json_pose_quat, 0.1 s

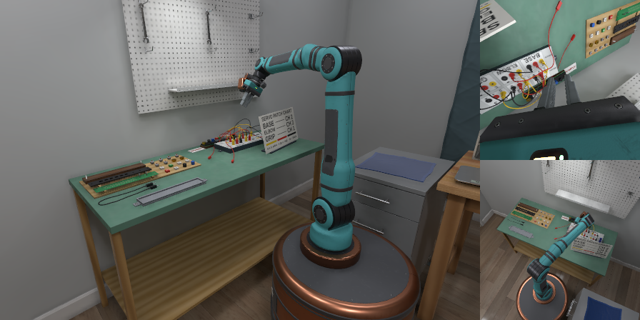R 679 -86 1021, 26 45 -85, 0 88 47, 19. Base. Camera -418 1000 1252, 68 -65 -34, -70 -72 -2
{"arm": {"position": [0.679, -0.086, 1.021], "rotation": [0.126, 0.033, 0.962, 0.238], "gripper": 0.019}, "base": [0.000, 0.000, 0.000]}

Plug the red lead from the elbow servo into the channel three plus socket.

{"arm": {"position": [0.672, -0.070, 1.021], "rotation": [0.138, -0.079, 0.959, 0.234]}}
